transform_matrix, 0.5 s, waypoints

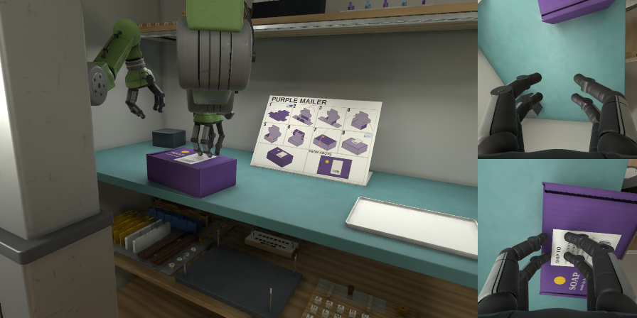R 470 73 100, 3 0 -100, -100 3 -3, 24, tips 18 -21 147, 18 19 146, -18 18 146, -18 -19 146. L 488 340 205, 31 -1 -95, -89 36 -29, 50, tips 19 33 146, 18 -33 147, -18 -33 147, -18 33 146. Base. Camera -310 -454 320, 85 46 -25, 48 -88 3
right matrix: -0.027 -0.999 0.027 0.470 -1.000 0.026 -0.001 0.073 0.000 -0.027 -1.000 0.100; gripper: 0.024; thumb: 0.018 -0.021 0.147; index: 0.018 0.019 0.146; middle: -0.018 0.018 0.146; ring: -0.018 -0.019 0.146
left matrix: -0.347 -0.885 0.309 0.488 -0.932 0.361 -0.011 0.340 -0.102 -0.292 -0.951 0.205; gripper: 0.050; thumb: 0.019 0.033 0.146; index: 0.018 -0.033 0.147; middle: -0.018 -0.033 0.147; ring: -0.018 0.033 0.146
base: 0.000 0.000 0.000

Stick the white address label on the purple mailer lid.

right matrix: -0.025 -1.000 0.016 0.459 -1.000 0.025 -0.003 0.073 0.002 -0.016 -1.000 0.117; gripper: 0.022; thumb: 0.018 -0.019 0.146; index: 0.018 0.020 0.147; middle: -0.018 0.019 0.147; ring: -0.018 -0.018 0.146
left matrix: -0.347 -0.886 0.309 0.488 -0.932 0.361 -0.011 0.340 -0.102 -0.292 -0.951 0.205
